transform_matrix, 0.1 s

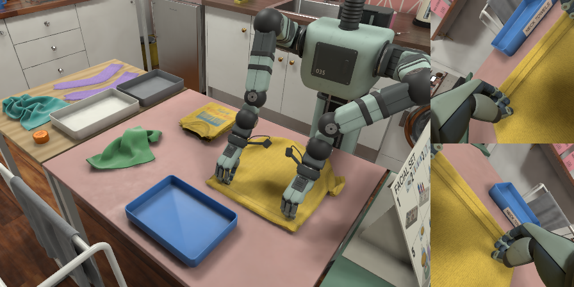R 592 -97 815, 1 0 -100, 100 -1 1, 5, tips 12 30 104, 18 48 105, 3 48 105, -10 49 102. L 593 117 816, 2 -1 -100, -100 1 -2, 5, tips 12 -31 105, 17 -48 105, 3 -48 106, -10 -49 102. Base. Camera 1234 357 1534, -63 -50 -59, -62 78 0
right matrix: 0.010 1.000 0.015 0.592 1.000 -0.009 -0.004 -0.097 -0.004 0.015 -1.000 0.815; gripper: 0.005; thumb: 0.012 0.030 0.104; index: 0.018 0.048 0.105; middle: 0.003 0.048 0.105; ring: -0.010 0.049 0.102
left matrix: -0.006 -1.000 0.020 0.593 -1.000 0.006 -0.005 0.117 0.005 -0.020 -1.000 0.816; gripper: 0.005; thumb: 0.012 -0.031 0.105; index: 0.017 -0.048 0.105; middle: 0.003 -0.048 0.106; ring: -0.010 -0.049 0.102
base: 0.000 0.000 0.000

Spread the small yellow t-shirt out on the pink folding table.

right matrix: 0.009 1.000 0.014 0.592 1.000 -0.009 -0.004 -0.096 -0.004 0.014 -1.000 0.813; thumb: 0.013 0.031 0.104; middle: 0.003 0.049 0.105; ring: -0.010 0.048 0.102
left matrix: -0.006 -1.000 0.019 0.593 -1.000 0.006 -0.006 0.117 0.006 -0.019 -1.000 0.814; index: 0.017 -0.049 0.105; middle: 0.003 -0.049 0.106
